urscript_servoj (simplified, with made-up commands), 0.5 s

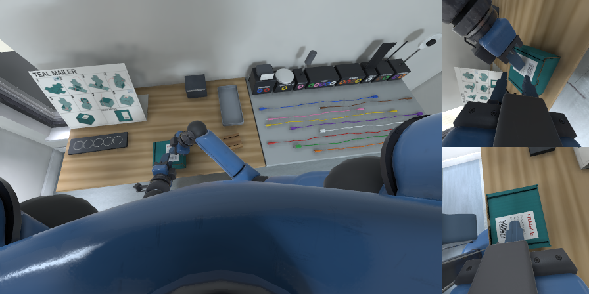R joints -41 7 97 28 -79 -48, 382 185 874, 0 62 -78, 100 0 0, 0. L joints -21 -50 140 -26 -41 -58, 321 192 930, 81 0 -59, -59 1 -81, 34. Torso joints 697. Base. Camera 86 -7 1597, 37 -5 -93, -12 -99 0
right: servoj([-0.7156, 0.1275, 1.6964, 0.4963, -1.3702, -0.8369])
right: rq_move(255)
left: servoj([-0.3607, -0.8666, 2.4407, -0.4459, -0.7169, -1.0139])
left: rq_move(162)
set_torso([0.697])
set_base([0.000, 0.000, 0.0000])

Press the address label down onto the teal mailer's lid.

right: servoj([-0.7290, 0.1148, 1.7453, 0.4850, -1.4005, -0.8066])
left: servoj([-0.3729, -0.8694, 2.4418, -0.4608, -0.7202, -0.9954])
set_base([0.000, 0.000, 0.0001])
